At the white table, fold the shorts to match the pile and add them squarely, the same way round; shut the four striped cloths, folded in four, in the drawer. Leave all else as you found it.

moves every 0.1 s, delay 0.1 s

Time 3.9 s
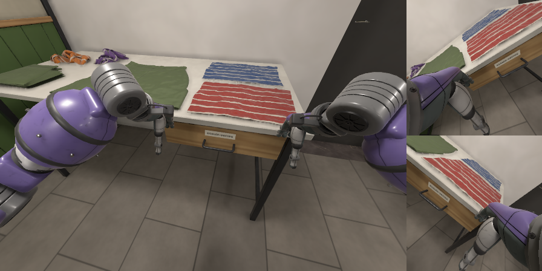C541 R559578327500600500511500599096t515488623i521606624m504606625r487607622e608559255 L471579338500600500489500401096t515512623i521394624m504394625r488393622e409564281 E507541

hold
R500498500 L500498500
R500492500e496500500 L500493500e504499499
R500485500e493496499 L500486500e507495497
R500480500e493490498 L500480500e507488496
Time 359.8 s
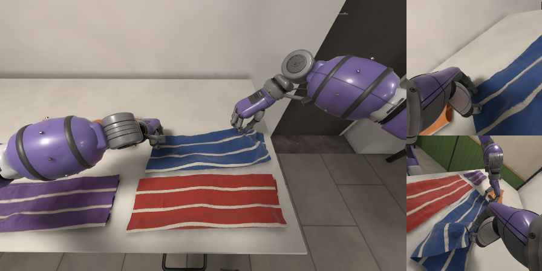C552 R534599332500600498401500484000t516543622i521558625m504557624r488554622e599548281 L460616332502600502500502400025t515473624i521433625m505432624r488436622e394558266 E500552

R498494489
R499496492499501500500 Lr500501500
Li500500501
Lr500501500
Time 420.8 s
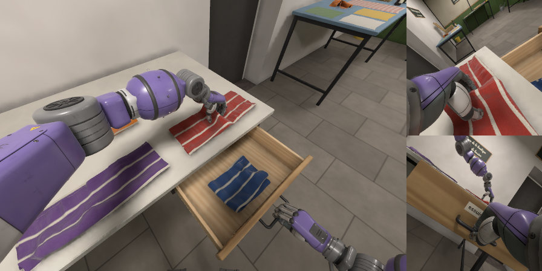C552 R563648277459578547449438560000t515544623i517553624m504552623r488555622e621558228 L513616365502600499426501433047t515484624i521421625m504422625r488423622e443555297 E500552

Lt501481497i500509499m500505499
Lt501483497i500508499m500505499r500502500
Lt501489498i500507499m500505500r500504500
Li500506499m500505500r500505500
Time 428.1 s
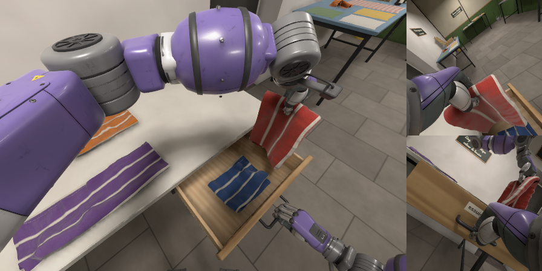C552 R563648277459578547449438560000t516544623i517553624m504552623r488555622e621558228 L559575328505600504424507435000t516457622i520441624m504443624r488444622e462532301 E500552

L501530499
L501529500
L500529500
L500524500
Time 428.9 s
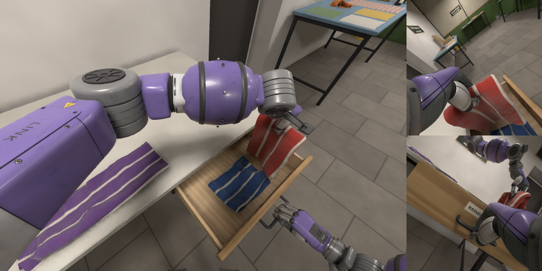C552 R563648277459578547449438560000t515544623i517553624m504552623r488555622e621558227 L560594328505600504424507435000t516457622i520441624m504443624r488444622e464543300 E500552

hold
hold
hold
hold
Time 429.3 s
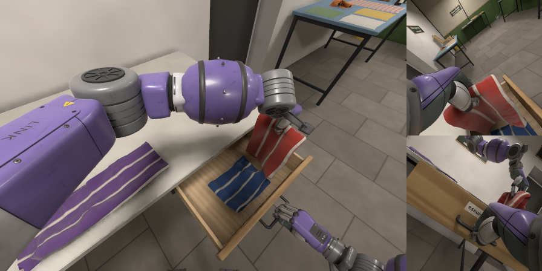C552 R563648277459578547449438560000t515544623i517553624m504552623r488555622e621558227 L560594328505600504424507435000t516457622i520441624m504443624r488444622e464543300 E500552

hold
hold
hold
hold
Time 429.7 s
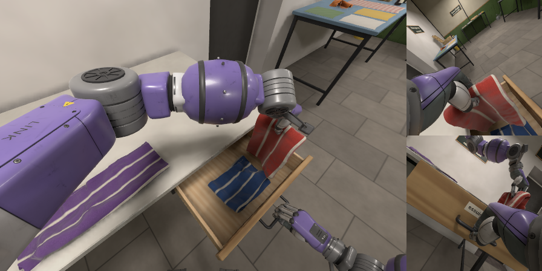C552 R563648277459578547449438560000t515544623i517553624m504552623r488555622e621558227 L560594328505600504424507435000t516457622i520441624m504443624r488444622e464543300 E500552

hold
Rt504530483m500496498
hold
hold
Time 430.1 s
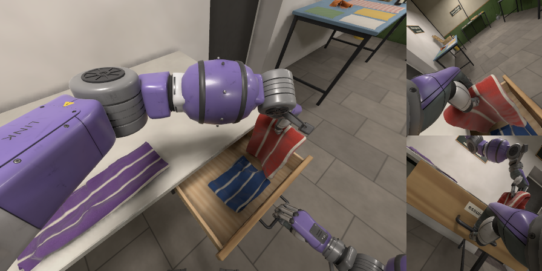C552 R563648277459578547449438560000t515544623i517553624m504552623r488555622e621558227 L560594328505600504424507435000t516457622i520441624m504443624r488444622e464543300 E500552

hold
hold
hold
hold
hold
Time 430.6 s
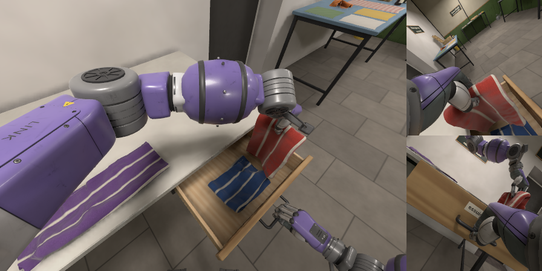C552 R563648277459578547449438560000t515544622i517553624m504552623r488555622e621558227 L560594328505600504424507435000t516457622i520441624m504443624r488444622e464543300 E500552

hold
L499504499
L498510498
L497517497501500499500
L495521495
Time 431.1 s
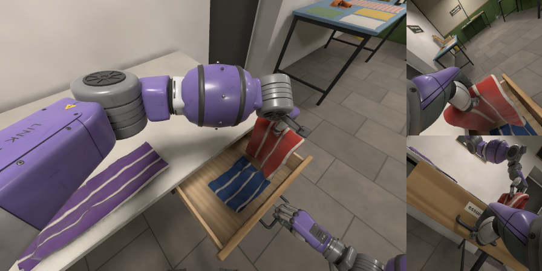C552 R563648277459578547449438560000t515544622i517553624m504552623r488555622e621558227 L559597327505600504424507435000t516457622i520441624m504443624r488444622e463544299 E500552

L490518491502500498500
L485512487502500497500
L482509485502500497500
L482508485502500497500
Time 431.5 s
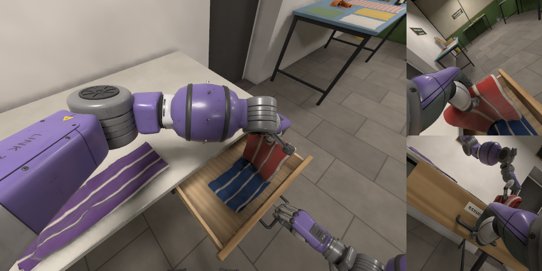C552 R563648277459578547449438560000t515544622i517553624m504552623r488555622e621558227 L554604323509599507425511435000t516457622i520441624m504443624r488444622e458550299 E500552

L482509484502500497500e477509497
L482510485502500498500
L483513486502500498500
L484514486502500497500
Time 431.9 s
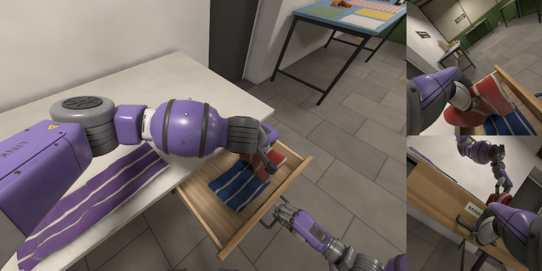C552 R563648277459578547449438560000t515544622i517553624m504552623r488555622e621558227 L547608317513599511425517436000t516457622i520441624m504443624r488444622e448555297 E500552

L484515486502501497500
L484515487502500498500
L486515488502500498500i500507498
L486516488502500498500
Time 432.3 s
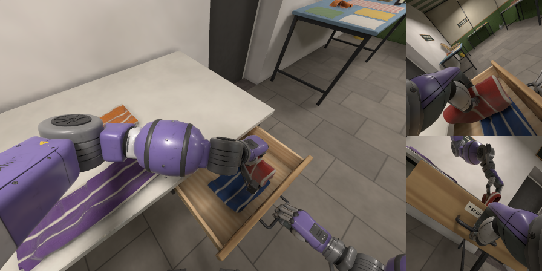C552 R563648277459578547449438560000t515544622i517553624m504552623r488555622e621558227 L540615311517598514426522437000t516457622i520441624m504443624r488444622e440562293 E500552

L486518488502500498500t501491497
L487518488502500498500e485514488
L487518488502500498500e485513487
L486518488502500498500r500501500e485513485
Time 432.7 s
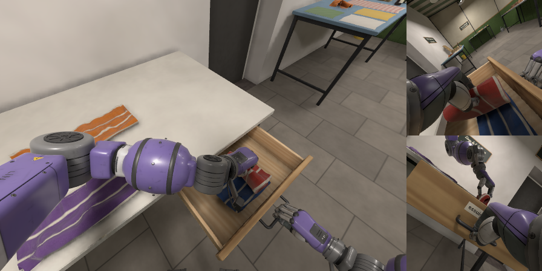C552 R563648277459578547449438560000t515544622i517553624m504552623r488555622e621558227 L535622306520597517426526437000t516457622i521442624m504442624r488444622e433568288 E500552

L487518489502500497500e485514484
L488519490502500497500e487514484
L488520490502500498500
L488520490502500498500
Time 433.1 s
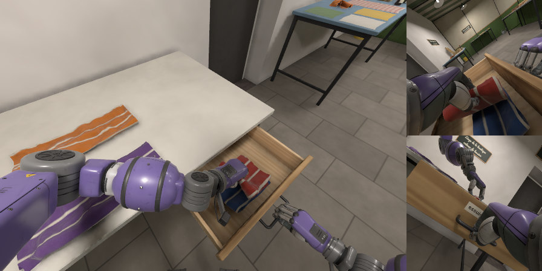C552 R563648277459578547449438560000t515544623i517553624m504552623r488555622e621558227 L529630302524595520428531438000t516457622i521441624m504442624r488445622e427575281 E500552

L489520490502500498500
L489519491502500498500
L491516493502500498500
L493511495
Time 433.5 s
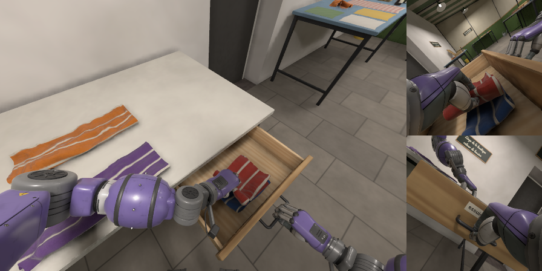C552 R563648277459578547449438560000t515544622i517553624m504552623r488555622e621558227 L525639298526594522428535439000t516457622i521441624m504442624r488445622e422581273 E500552

L497506497
hold
hold
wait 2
L499500499
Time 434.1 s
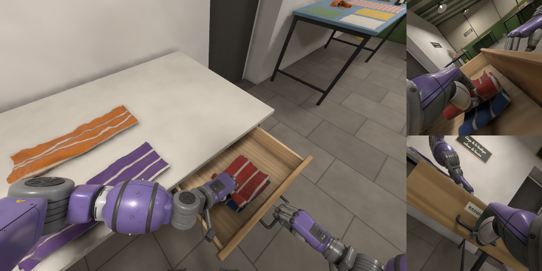C552 R563648277459578547449438560000t515544622i517553624m504552623r488555622e621558227 L523641297527594523429535440000t516457622i521441624m504442624r488445622e420582270 E500552

Lt500493497i500506498
L499500499t500495499i500505499m500502500
L499500499t500497499i500504499m500501500r500500499
L498500498t499502500i500501500m500499500r500497500
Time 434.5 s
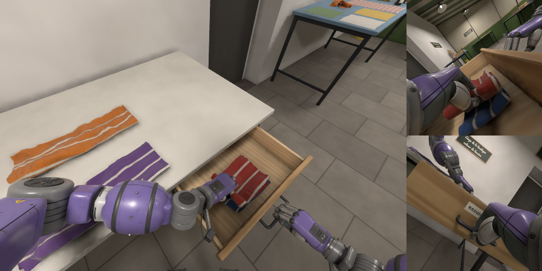C552 R563648277459578547449438560000t515544622i517553624m504552623r488555622e621558227 L523641297527594523429535440001t516458622i521442625m504442625r488445622e420583269 E500552

Lt499510501i500495500m500494500r500491500
L499500499t499513502i500494501m500493501r500490500
L499500499
L498500498t500508501i500494500m500495500r500494500
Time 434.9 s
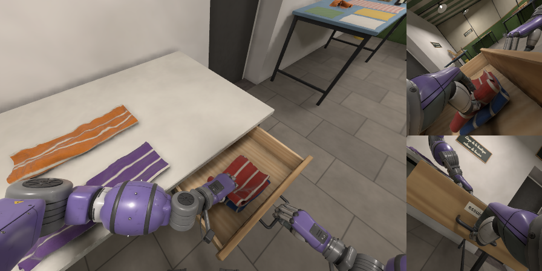C552 R563648277459578547449438560000t515544622i517553624m504552623r488555622e621558227 L523641296527594523429535440017t515468624i521437625m504436625r488436622e420583269 E500552

L497500497t500505500m500496500e498498501
L497500497t500506500i500494500m500494500r500495500
L498500498t500503500i500497500m500497500r500497500
L498499498499500501500t500506500i500495500m500495500r500495500
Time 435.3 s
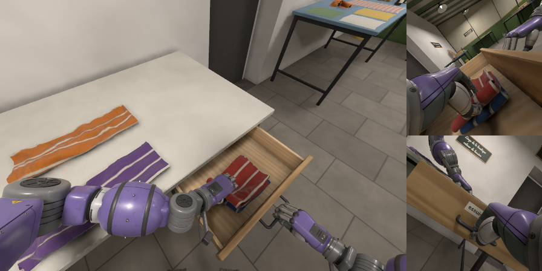C552 R563648277459578547449438560000t515544622i517553624m504552623r488555622e621558227 L521641295527593523429536440030t515476624i521431625m504430625r487430622e419582269 E500552

L498499499498500503500i500496500m500496500r500496500
L499499499497500503500t500506500i500494500m500494500r500494500
L500498499497500502500r500496500
L499499499498500502500t500504500i500496500m500496500r500496500
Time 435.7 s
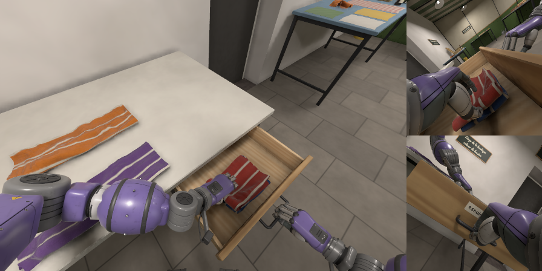C552 R563648277459578547449438560000t515544622i517553624m504552623r488555622e621558227 L521641295524595520428531438042t515481624i521425625m504425625r487424622e419581271 E500552

hold
hold
hold
L500489500498500503500t500502500i500498500m500499500r500498500
L500477500496500505500m500498500
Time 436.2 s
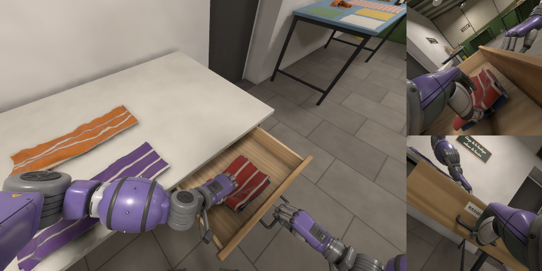C552 R563648277459578547449438560000t515544622i517553624m504552623r488555622e621558227 L520641294523596519427529438047t515484624i521422625m504422625r487421622e419580272 E500552

L499465502495500507500t500504500i500496500m500496500r500496500e503474526
L496456502494500508500t500502500i500498500m500498500r500498500e502466529
L492452504494500507500t500505500i500496500m500496500r500496500e498463525
L489454505495500505500t500502500i500498500m500498500r500498500e494464519
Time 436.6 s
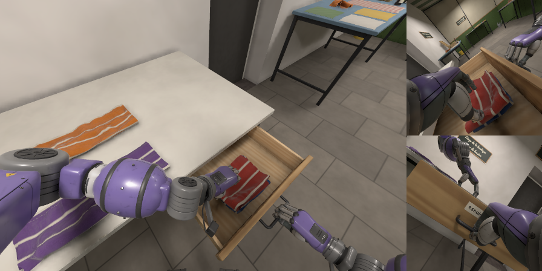C552 R563648277459578547449438560000t515544623i517553624m504552623r488555622e621558227 L519627295513598512425518436054t515487624i521419625m504419625r487418622e420570281 E500552

L488453507496500504500t501505500i500495500m500495500r500495500e492463516
L487455507497500504500t501502500i500498500m500498500r500498500e491463513
L479465509498500503500t500505500i500496500m500495500r500495500
L470476512498500502500t500502500i500498500m500498500r500498500
